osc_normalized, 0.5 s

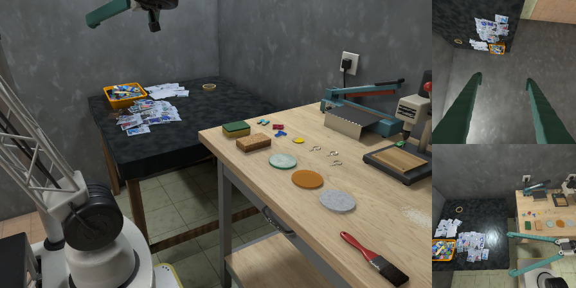R 316 410 1291, -3 96 -28, -100 -2 5, 179. Camera 70 -760 1421, 39 79 -47, 89 -46 -2

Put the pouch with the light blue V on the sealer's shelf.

[0.162, 0.362, -0.309, -0.098, -0.524, 0.183, -0.81]
